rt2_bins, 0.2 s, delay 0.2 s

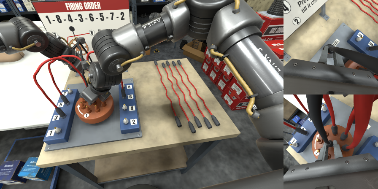R 504 121 113, 37 42 -83, 74 -67 0, 18. L 681 123 119, 28 -51 -82, -90 -44 -3, 18. Base. Head -10 48. Camera 122 -16 514, 67 -12 -74, -18 -98 0

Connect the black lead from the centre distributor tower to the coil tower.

0 129 128 135 128 128 127 255 128 128 135 128 128 128 254 128 128 128 128 128
